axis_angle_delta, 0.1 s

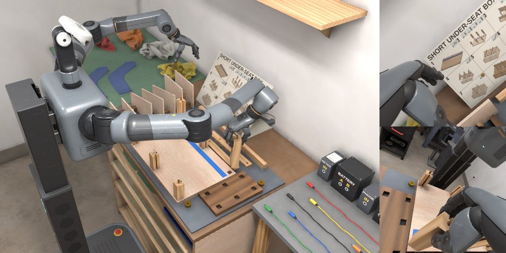R 567 -315 211, 1 2 -100, -91 42 0, 26, tips 17 25 123, 25 67 125, 6 67 124, -14 43 56. L 695 268 289, 0 1 -100, -100 10 0, 96, tips 17 13 122, 29 -106 123, 6 -107 125, -18 -107 121. Base. Camera -204 -1165 1196, 42 66 -62, 84 -54 1

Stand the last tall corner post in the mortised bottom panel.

right position: -0.3 1.2 -0.3; rotation: -0.04 -0.01 1.00 17.0; gripper: 1.1; thumb: 0.4 3.1 -1.2; index: -0.1 -1.7 -0.5; middle: 0.0 -1.6 -0.6; ring: 0.0 0.0 0.0
left position: 0.0 0.0 0.0; thumb: 0.0 0.0 0.0; index: 0.0 0.0 0.0; middle: 0.0 0.0 0.0; ring: 0.0 0.0 0.0
base: 0.0 0.0 0.0
